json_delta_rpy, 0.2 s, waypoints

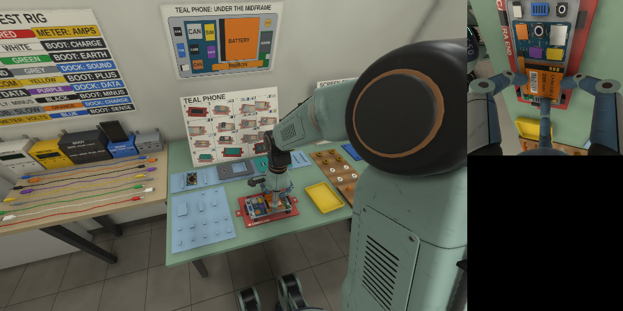R 344 -41 828, -18 -6 -98, 87 -47 -13, 47, tips 0 -38 138, 28 18 134, -20 12 133. Base. Head -14 46. Camera 62 190 1396, 68 -17 -72, -25 -97 0

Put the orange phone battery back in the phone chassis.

{"arm": {"position": {"x": -0.4, "y": -0.2, "z": -1.1}, "rotation": {"roll": -0.1, "pitch": 0.2, "yaw": 0.0}, "grip": 0.38, "thumb": {"thumb_x": 0.0, "thumb_y": -5.1, "thumb_z": 5.1}, "index": {"index_x": 4.0, "index_y": 2.5, "index_z": 6.0}, "middle": {"middle_x": -4.0, "middle_y": 2.5, "middle_z": 0.0}}}
